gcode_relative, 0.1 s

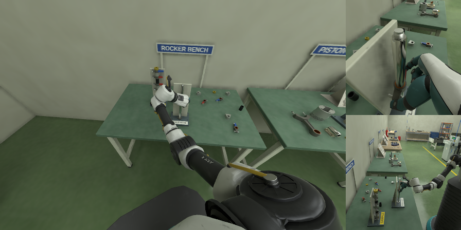R 614 -381 192, 49 -28 -82, -49 -87 0, 52, tips 15 1 124, 15 91 125, 6 45 63, -10 43 56, -22 42 51. Base. Head -26 44. Camera 86 -40 702, 62 -32 -72, -44 -90 2

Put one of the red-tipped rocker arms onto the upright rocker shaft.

G91 G1 X0.1 Y0.1 Z-25.4 A0.0 B0.0 C0.0 S37.1
